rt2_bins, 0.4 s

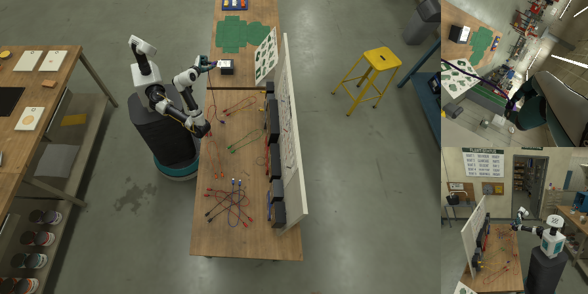R 397 -188 589, 95 15 -27, -17 98 -6, 4, tips 17 32 124, 16 57 125, 7 45 63, -10 43 56, -22 42 51. Base. Camera 172 -1221 1562, 10 46 -88, 95 -30 -5

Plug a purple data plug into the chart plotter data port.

0 125 131 188 144 81 128 255 126 117 134 125 138 135 128 129 127 128 129 127 128 128 128 128 128 128
